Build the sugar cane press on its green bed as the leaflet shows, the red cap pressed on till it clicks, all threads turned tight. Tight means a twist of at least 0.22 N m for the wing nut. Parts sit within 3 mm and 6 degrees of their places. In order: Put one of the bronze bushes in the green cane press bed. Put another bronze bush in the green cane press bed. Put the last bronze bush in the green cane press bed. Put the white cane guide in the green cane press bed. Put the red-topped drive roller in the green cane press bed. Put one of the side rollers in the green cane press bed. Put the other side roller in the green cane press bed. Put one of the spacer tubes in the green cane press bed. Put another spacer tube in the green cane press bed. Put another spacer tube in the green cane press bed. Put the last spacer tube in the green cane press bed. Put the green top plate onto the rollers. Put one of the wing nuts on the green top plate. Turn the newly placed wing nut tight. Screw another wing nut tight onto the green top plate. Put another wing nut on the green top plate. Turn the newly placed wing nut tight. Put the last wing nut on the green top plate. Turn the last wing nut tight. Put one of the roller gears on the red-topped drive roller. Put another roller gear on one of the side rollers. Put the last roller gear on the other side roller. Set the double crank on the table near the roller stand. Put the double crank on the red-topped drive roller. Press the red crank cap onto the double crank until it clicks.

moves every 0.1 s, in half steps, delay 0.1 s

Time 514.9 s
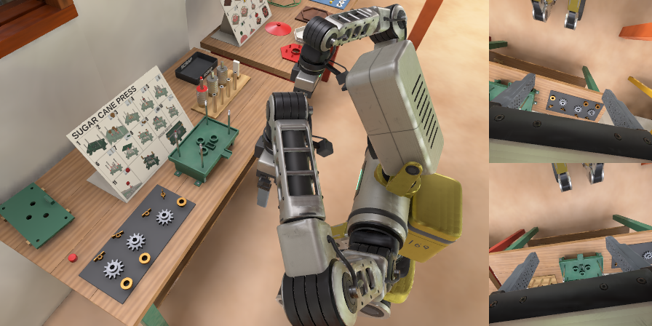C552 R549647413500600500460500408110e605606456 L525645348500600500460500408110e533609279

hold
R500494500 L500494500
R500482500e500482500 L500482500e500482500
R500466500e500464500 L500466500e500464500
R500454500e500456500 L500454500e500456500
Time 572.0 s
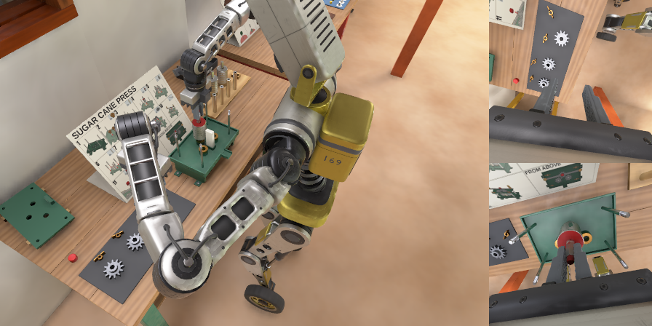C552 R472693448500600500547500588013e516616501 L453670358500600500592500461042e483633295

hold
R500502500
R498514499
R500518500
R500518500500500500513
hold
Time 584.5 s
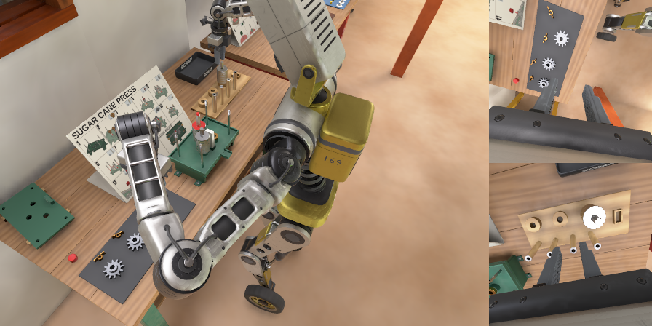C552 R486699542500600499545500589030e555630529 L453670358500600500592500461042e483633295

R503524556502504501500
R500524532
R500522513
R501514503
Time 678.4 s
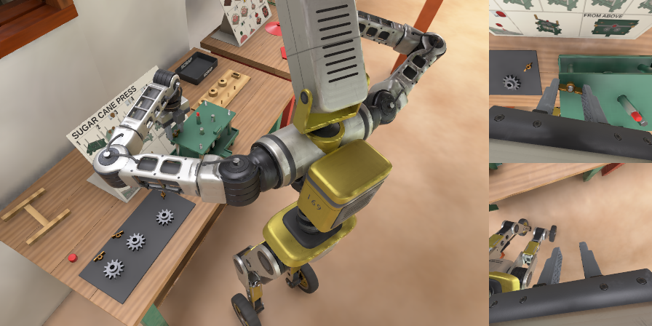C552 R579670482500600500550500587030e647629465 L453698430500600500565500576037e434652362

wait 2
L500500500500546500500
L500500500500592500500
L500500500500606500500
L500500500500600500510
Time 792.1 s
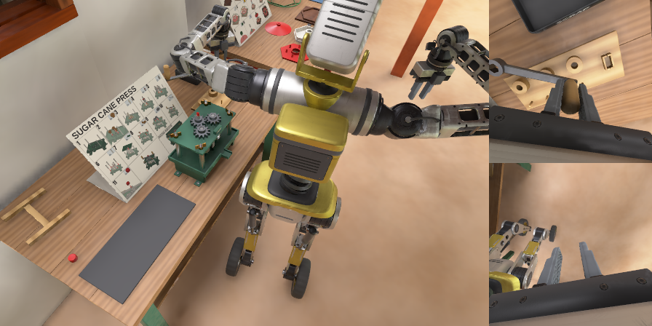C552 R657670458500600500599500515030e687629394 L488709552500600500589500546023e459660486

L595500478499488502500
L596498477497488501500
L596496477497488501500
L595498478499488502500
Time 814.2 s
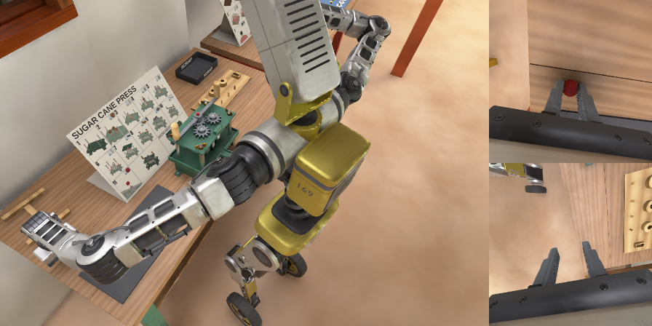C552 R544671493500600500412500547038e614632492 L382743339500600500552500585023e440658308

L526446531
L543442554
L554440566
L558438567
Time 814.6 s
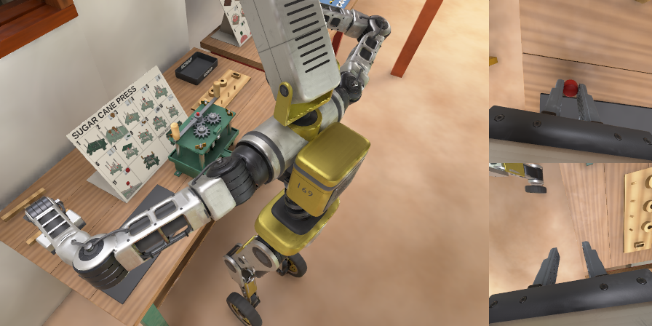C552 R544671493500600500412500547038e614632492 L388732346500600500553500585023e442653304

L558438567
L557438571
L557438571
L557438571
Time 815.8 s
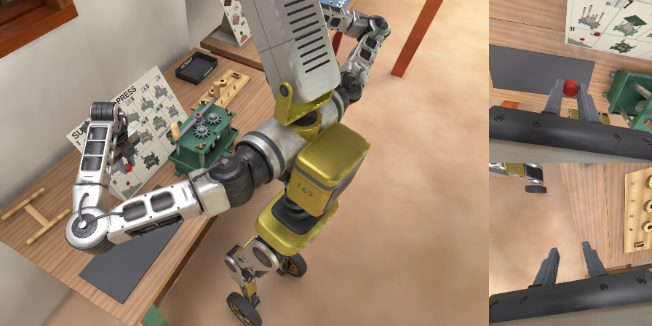C552 R544671493500600500412500547038e614632492 L426691392500600500552500585023e432651322

L559438570e478448573
Re500500500 L559438570e486436575
L559442572e492434575
L560450574e501430580
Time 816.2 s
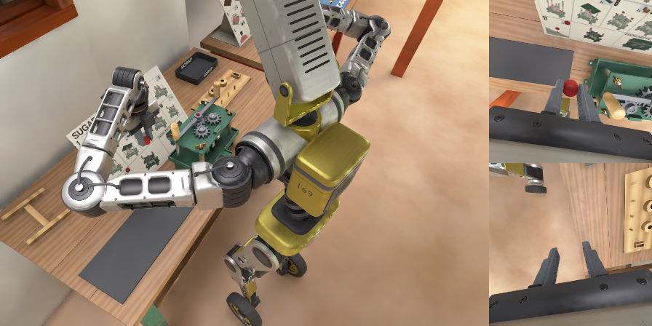C552 R544671493500600500412500547038e614632492 L439677407500600500552501585023e428642339

L563470577e506452584
L566490582e512474592
L568512583
L566526581
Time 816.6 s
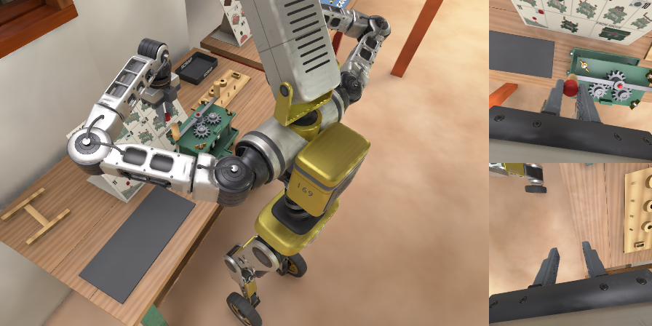C552 R544671493500600500412500547038e614632492 L453670424500600499552501585023e429631358

L562538575
L556544567
L547542557
L536538543
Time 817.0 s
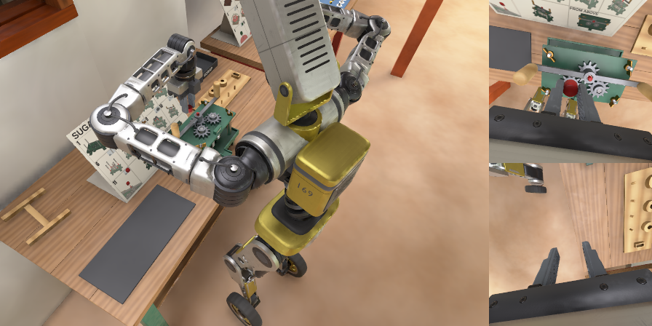C552 R544671493500600500412500547038e614632492 L467677441500600499552501585023e435633377

L521532526
L508524513
L503514505
L502504501
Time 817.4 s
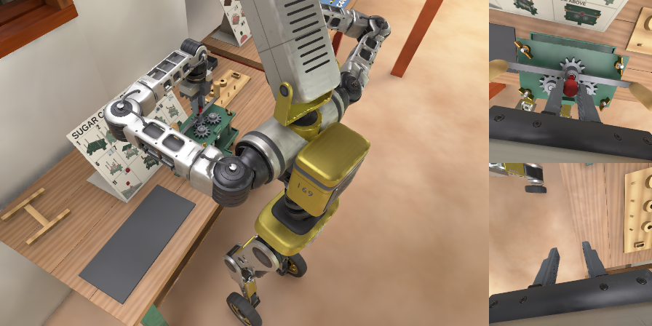C552 R544671493500600500412500547038e614632492 L472684447500600500552500585023e438636384

hold
hold
L498500499
L496502501
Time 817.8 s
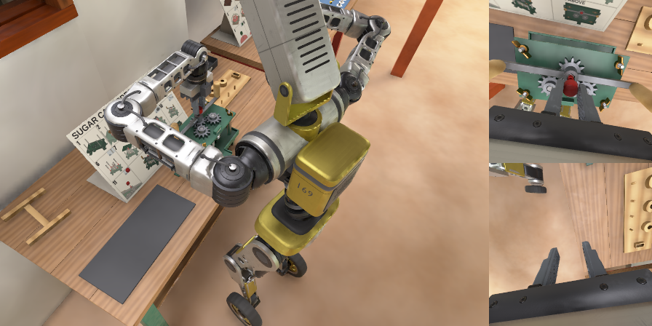C552 R544671493500600500412500547038e614632492 L473685447500600500552500585023e438636384

L492506504
L491508503502500501500
L495508503
L498508499
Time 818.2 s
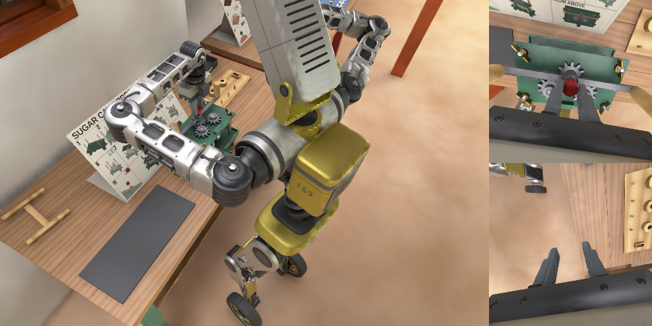C552 R544671493500600500412500547038e614632492 L471686448500600501552500585023e438637384

L500510500
L500510500
L500510500
L500508500
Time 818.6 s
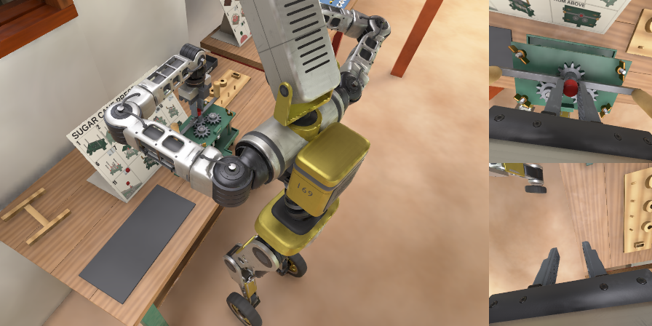C552 R544671493500600500412500547038e614632492 L471688448500600501552500585023e438638384

L500508500
L500510500
L500512500
L500516500
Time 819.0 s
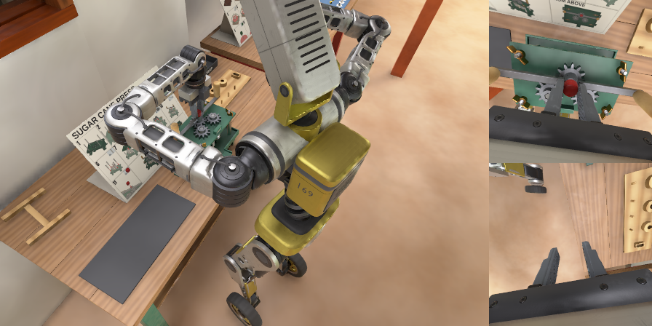C552 R544670493500600500412500547038e614632492 L471689448500600501552499585023e438639384

L500516500
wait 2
L500512500
L500508500
L500502500
L500498500
L500494500
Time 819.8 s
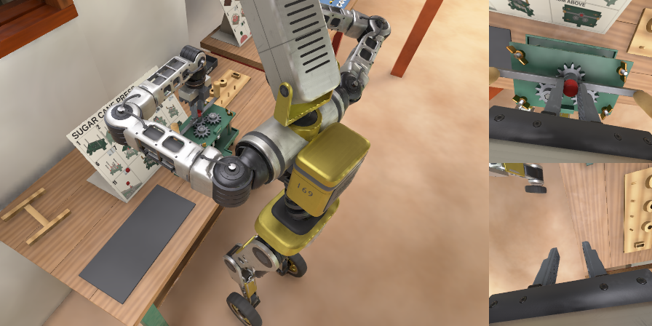C552 R544671493500600500412500547038e614632492 L471689448500600500553500585023e438639384

L500492500
L500490500
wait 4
L501500498
hold
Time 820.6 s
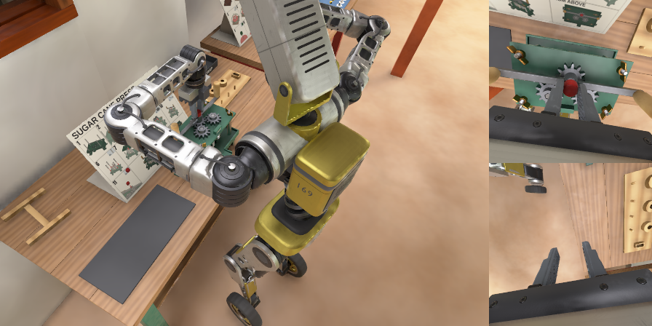C552 R544671494500600500412500547038e614632492 L471689448500600500553500585023e438638384

hold
hold
L500500500
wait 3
L500500500500500500511
hold
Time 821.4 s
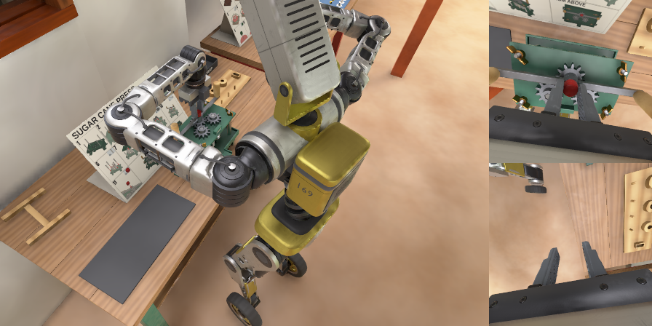C552 R544671493500600500412500547038e614632492 L471689448500600500552500585023e438639384

hold
hold
L500496500
L500476500
L494454498
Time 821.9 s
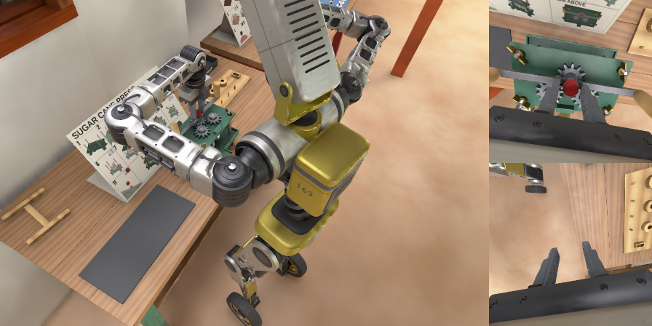C552 R544671493500600500412500547038e614632492 L471689448500600500553500585034e438638384

L473444491
L449442483
L432448478
L424454475
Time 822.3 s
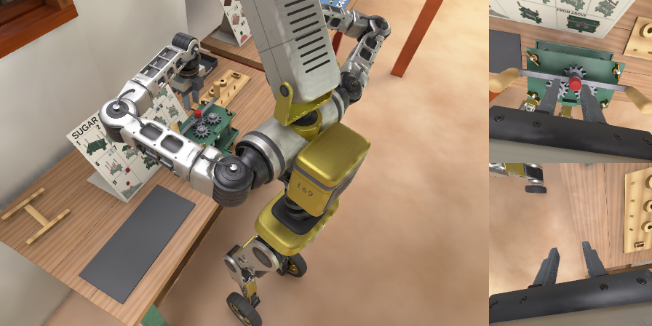C552 R544671493500600500412500547038e614632492 L465678446500600501552500585034e436633381

L418464473
L416474473
L418488473
L425498478
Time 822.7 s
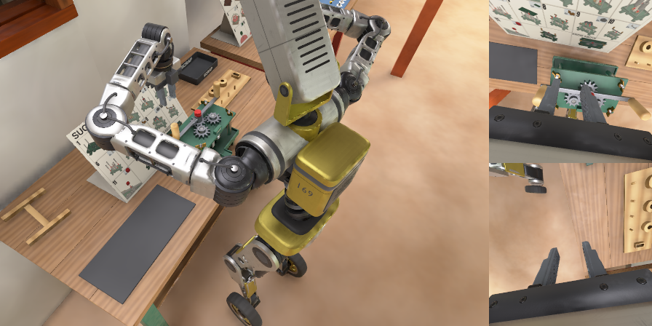C552 R544671493500600500412500547038e614632492 L447669441500600501552499585034e433630371

L439506480
L452508485
L468506489
L479504493
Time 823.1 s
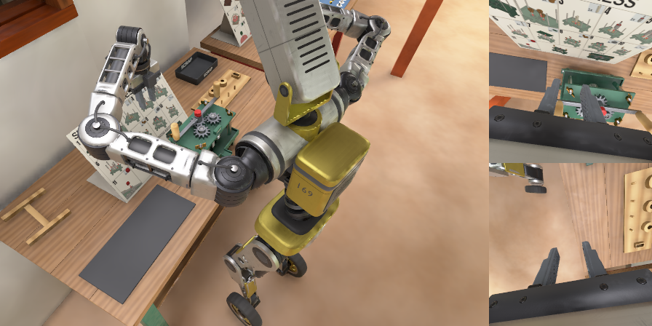C552 R544671493500600500412500547038e614632492 L434670436500600501553499585034e431631366

L489502496
hold
hold
hold
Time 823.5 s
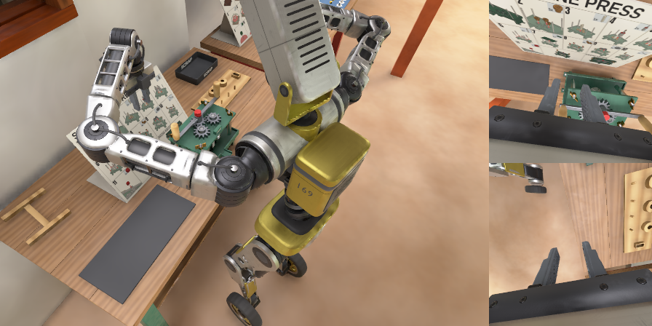C552 R544671493500600500412500547038e614632492 L430670435500600500553500585034e430632365

hold
hold
hold
hold
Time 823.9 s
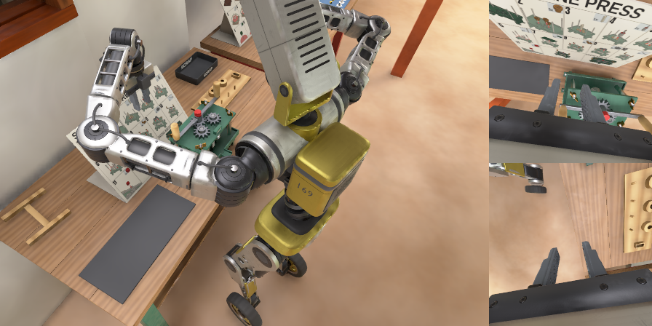C552 R544671493500600500412500547038e614632492 L430670435500600500552500585034e430632365

hold
hold
hold
hold
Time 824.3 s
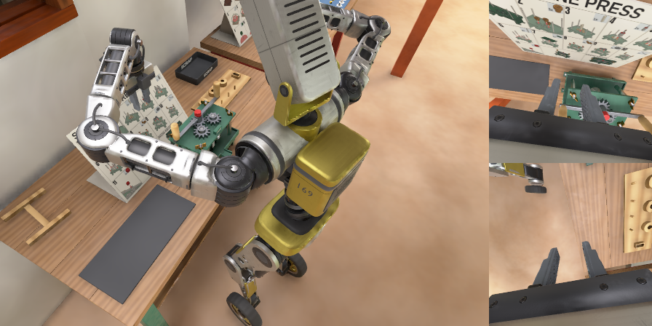C552 R544671493500600500412500547038e614632492 L431670435500600500552500585034e430632365

done
